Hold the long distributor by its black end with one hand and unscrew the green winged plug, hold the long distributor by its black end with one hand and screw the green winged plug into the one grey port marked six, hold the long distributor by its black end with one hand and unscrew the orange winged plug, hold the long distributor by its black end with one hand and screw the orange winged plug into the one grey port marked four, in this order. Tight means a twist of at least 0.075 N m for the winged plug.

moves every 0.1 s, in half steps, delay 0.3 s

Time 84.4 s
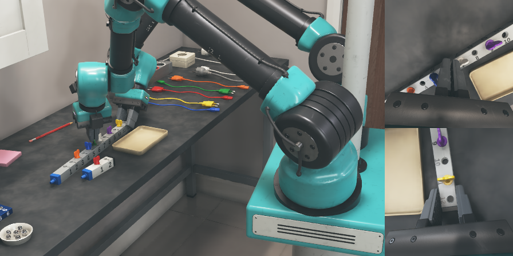C523 R447674657475578443408500540025 L429667622488595529592500538002

L504500500500552500500
L506500498500558500500
L506500498500566500500
L506500498498572501500
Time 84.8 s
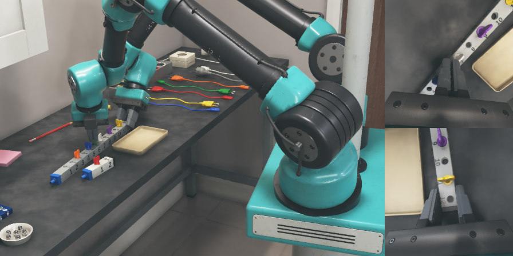C523 R447674657475578443408500540025 L430667622498595531600500507002

L505500496498578501500
L503500497500566500500
L501500497500536500500
hold
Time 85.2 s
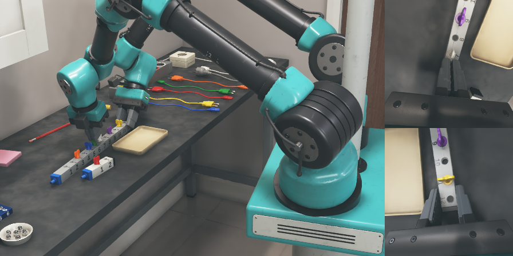C523 R447674657475578443408500540025 L431667622513595528592500460002

L500500500
hold
L500500500500500500510
L500500500500500500509
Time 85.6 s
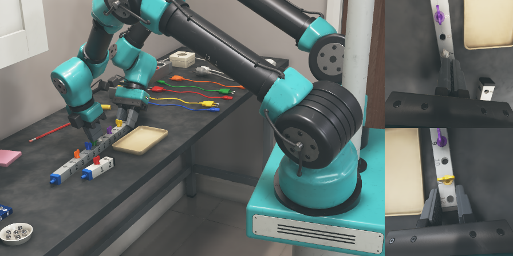C523 R447674657475578443409500540025 L431667621521595523576500435002

hold
hold
L500496500
L499490498
L495486491497496503519
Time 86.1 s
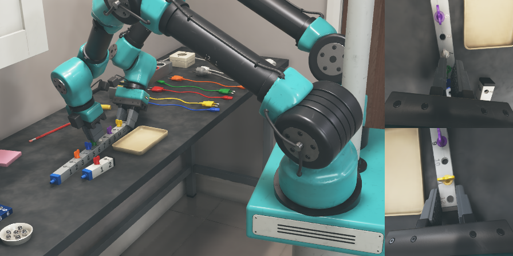C523 R447674657475578443408500540025 L431667621521595523576500435011

L487488475489490506500
L481492460485484510500
L474498448481478513500
L472500442480476514500
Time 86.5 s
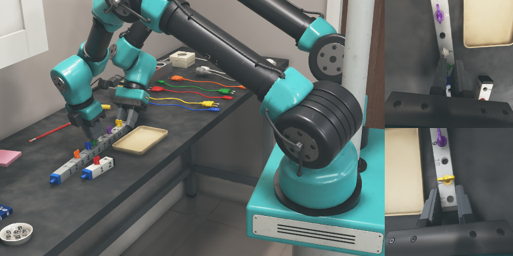C523 R447674657475578443408500540025 L431665620519595523576500435013

L471504440478476515500
L474502446481478511500
L478500459485482510500
L488502474490488508500
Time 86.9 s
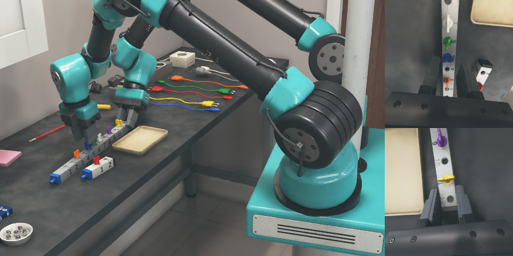C523 R447674657475578443408500540025 L426664610509599512585499448030

L495502487
hold
hold
hold
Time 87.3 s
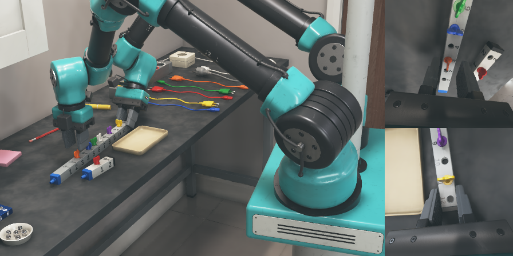C523 R447674657475578443408500540025 L422665601501600501591500460030

L498510501498500501484
L497518499
L499522498
L500518500
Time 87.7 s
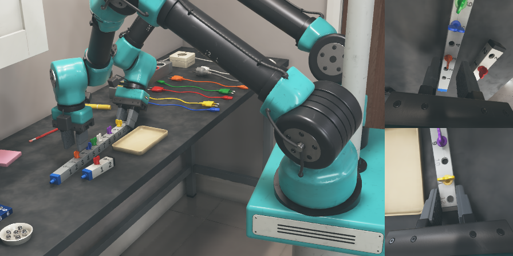C523 R447674657475578443408500540025 L421665600500600500592500460028

L501510502
hold
hold
L500500500500500500486
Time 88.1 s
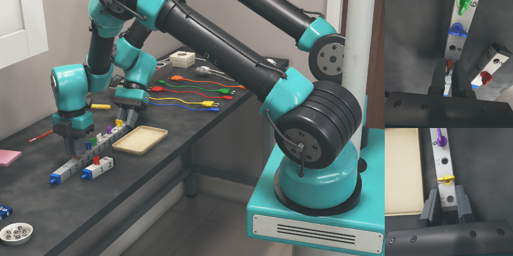C523 R447674657475578443408500540025 L421669600500600500592500460014

hold
hold
hold
L498500501500476500500
L498500501500434500500
